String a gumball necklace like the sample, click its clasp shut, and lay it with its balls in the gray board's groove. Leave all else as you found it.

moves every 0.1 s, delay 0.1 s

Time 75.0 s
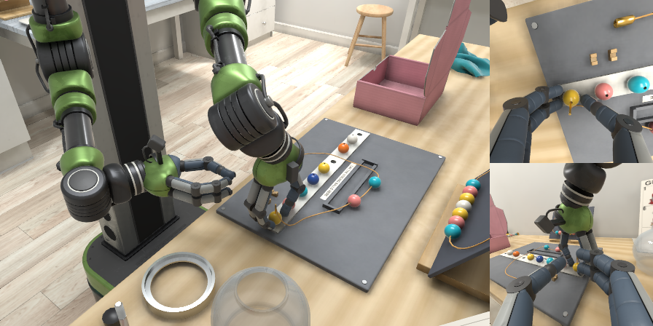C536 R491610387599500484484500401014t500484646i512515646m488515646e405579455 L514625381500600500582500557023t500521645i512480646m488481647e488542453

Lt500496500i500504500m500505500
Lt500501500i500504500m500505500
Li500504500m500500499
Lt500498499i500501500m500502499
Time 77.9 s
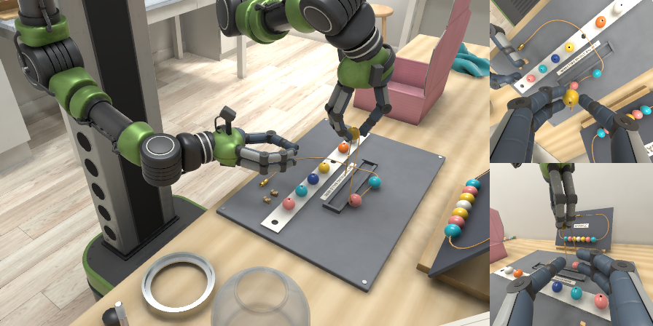C536 R523605403598500479479500402014t500484646i512515646m488515646e399579450 L551592402500600500599500515016t500518645i512484646m488485646e500560474

R560496524500506500500 L534493521500516500500
R558497523500506500500 L524495516500511500500
R549497519 L513497509500506499500
R538497515500503500500
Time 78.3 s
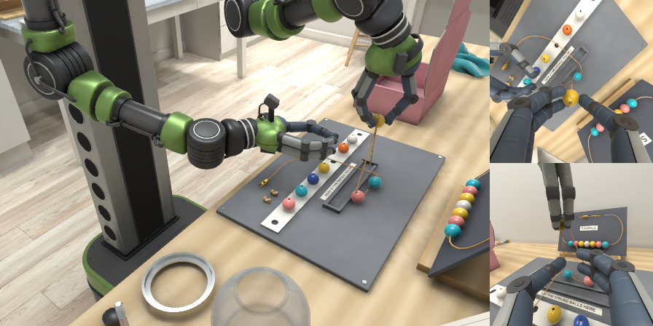C536 R543604410596500472472500404014t500484646i512515646m488515646e406580442 L562590409499600500600501497016t500518645i512484646m488485646e504563480

R523498509500502500500
hold
L499499501
R500499501
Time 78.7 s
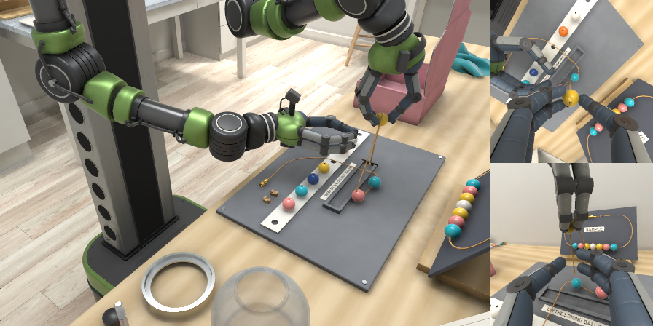C536 R551603413595500470470500405014t500484646i512515646m488515646e413580440 L563590409500600500600500496016t500518645i512484646m488485646e505563480

hold
hold
hold
hold
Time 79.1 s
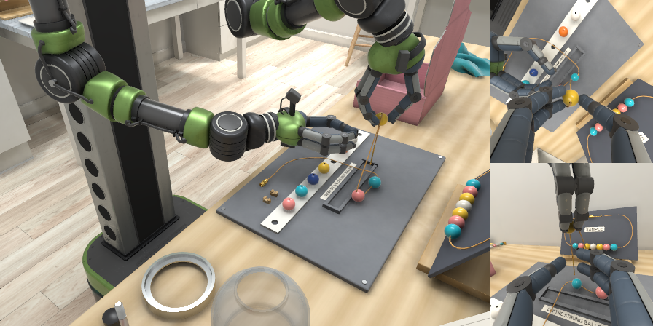C536 R551603413595500470470500405014t500484646i512515646m488515646e413580439 L563590409500600500600500496016t500518645i512484646m488485646e505563481

hold
hold
hold
hold
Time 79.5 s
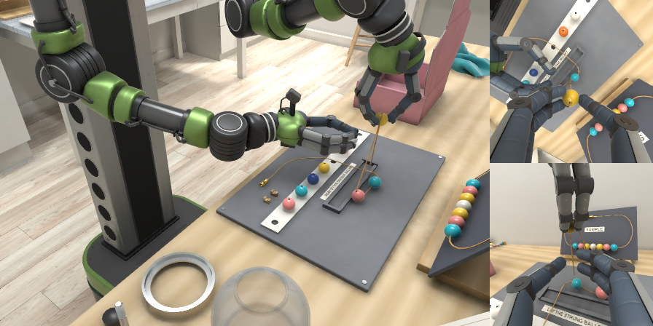C536 R551603413595500470470500405014t500484646i512515646m488515646e413580439 L563590409500600500600500496016t500518645i512484646m488485646e505563481

hold
hold
hold
hold
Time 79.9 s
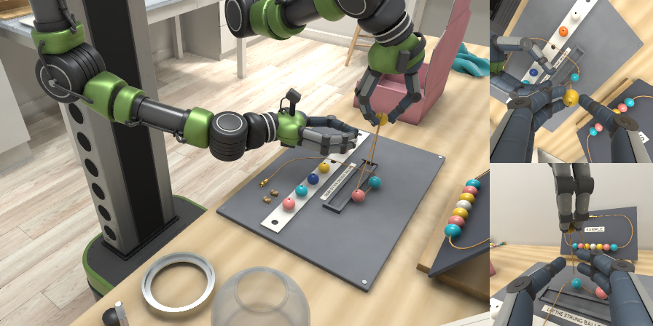C536 R551603413595500470470500405014t500484646i512515646m488515646e413580439 L563590409500600500600500496016t500518645i512484646m488485646e505563481

hold
hold
R507507498
R516514495
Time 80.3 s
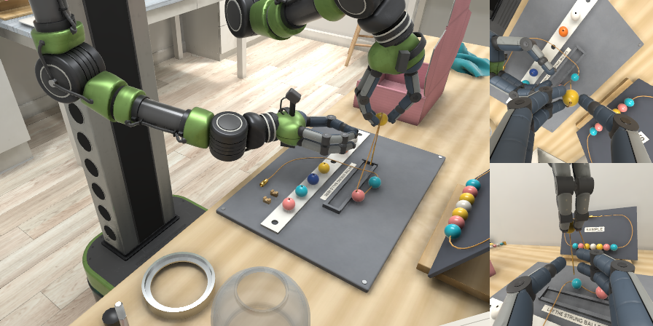C536 R551603413595500470470500405014t500484646i512515646m488515646e413580439 L563590409500600500600500496016t500518645i512484646m488485646e505563481

R523517493
R525516492
R522510494
R517505495
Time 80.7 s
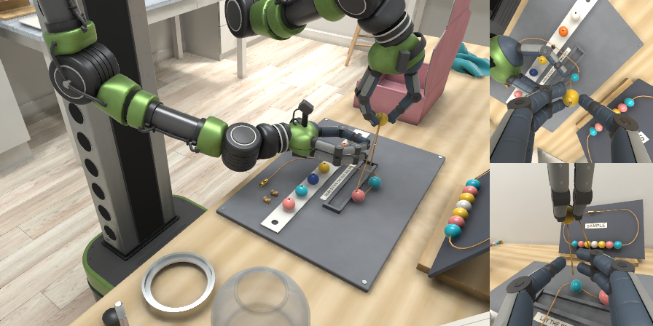C536 R558609411595500470470500405014t500484646i512515646m488515646e421580437 L563590409500600500600500496016t500518645i512484646m488485646e505563480

R510501498
hold
hold
hold
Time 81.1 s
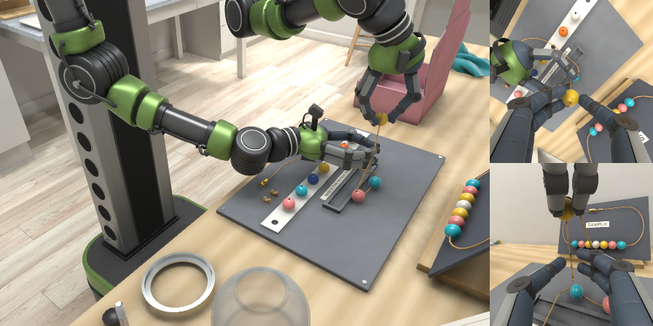C536 R561610410595500470470500405014t500484646i512515646m488515646e426579435 L563590409500600500600500496016t500518645i512484646m488485646e505563481

Rt500505500i500497501m500497501
Ri500496501m500496501
Rt500505500i500496500m500495500
Rt500505500i500494500m500494500
Rt500505500i500494500m500494500
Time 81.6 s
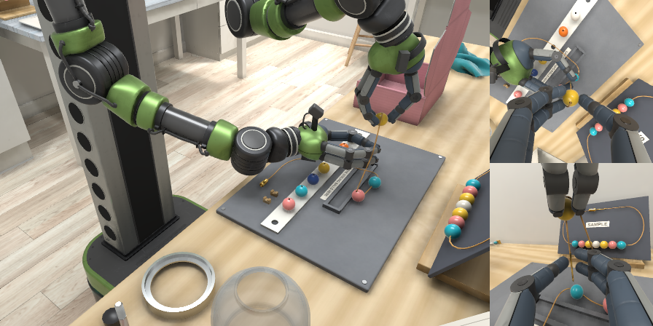C536 R562610410595500470470500405007t500488646i512512647m488512647e426579435 L563590409500600500600500496016t500518645i512484646m488485646e505563481

Rt500505500i500495500m500494500
Rt500501500i500494500m500494500
Rt500504498i500496498m500496498
Rt500509496i500493497m500493497
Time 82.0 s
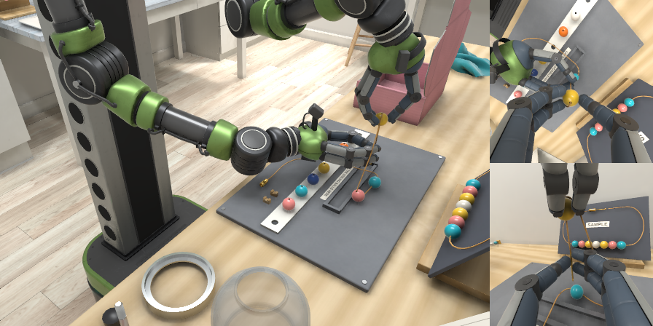C536 R561610410595500470470500405000t500491646i512508648m488507648e426579435 L563590409500600500600500496016t500518645i512484646m488485646e505563481

Rt500511495i500492496m500492496
hold
hold
R499501501 L503505500
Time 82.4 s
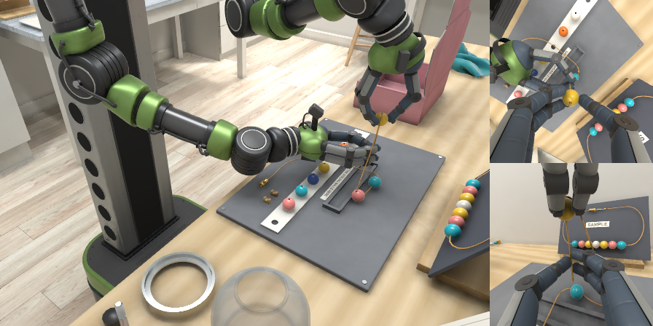C536 R561610410595500470470500405000t500492645i512507647m488506647e426579435 L563590409500600500600500496016t500518645i512484646m488485646e505563481

R499503501t500506498 L507512499
R499506501 L510520498
R500507500 L512523497
R500508500 L513525497
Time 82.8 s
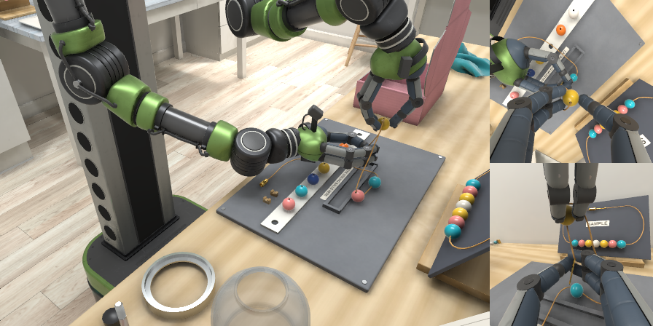C536 R561611410595500470470500405000t500496644i512504646m488504646e426579435 L565593409500600501600500496016t500518645i512484646m488485646e505563481

R499507500 L513525497
R499507501 L513524497
R499506501 L512522497
L508515498
